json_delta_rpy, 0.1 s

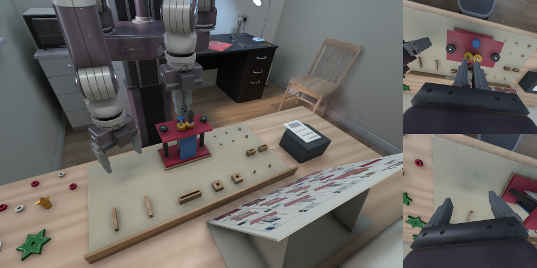R 414 -206 99, 0 0 -100, -40 91 0, 84. L 400 -22 208, 1 1 -100, 0 100 1, 16. Base. Camera 815 -184 497, -67 37 -65, 44 90 5

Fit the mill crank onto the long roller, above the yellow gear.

{"right": {"position": {"x": 0.3, "y": 0.2, "z": -1.5}}, "left": {"grip": 0.00}}
